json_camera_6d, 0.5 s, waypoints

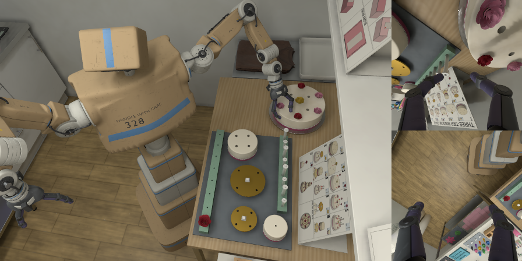R -461 253 915, 11 58 81, 87 -45 20, 126, tips 0 -74 146, 0 74 147. L 431 -84 1432, 37 84 40, 84 -49 24, 52, tips 0 35 146, 0 -34 146. Base. Camera 1322, -11 -58 -81
{"right": {"position": [-0.461, 0.253, 0.915], "rotation": [-0.480, -0.682, 0.551, 0.870, -0.448, 0.204], "gripper": 0.126, "thumb": [0.000, -0.074, 0.146], "index": [0.000, 0.074, 0.147]}, "left": {"position": [0.431, -0.084, 1.432], "rotation": [-0.394, -0.253, 0.884, 0.841, -0.487, 0.235], "gripper": 0.052, "thumb": [0.000, 0.035, 0.146], "index": [0.000, -0.034, 0.146]}, "base": [0.000, 0.000, 0.000]}

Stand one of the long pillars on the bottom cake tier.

{"right": {"position": [-0.461, 0.253, 0.916], "rotation": [-0.480, -0.681, 0.552, 0.870, -0.449, 0.204], "gripper": 0.126, "thumb": [0.000, -0.074, 0.146], "index": [0.000, 0.074, 0.147]}, "left": {"position": [0.433, -0.019, 1.411], "rotation": [-0.325, -0.289, 0.900, 0.887, -0.424, 0.184], "gripper": 0.053, "thumb": [0.000, 0.035, 0.146], "index": [0.000, -0.035, 0.146]}, "base": [0.000, 0.000, 0.000]}
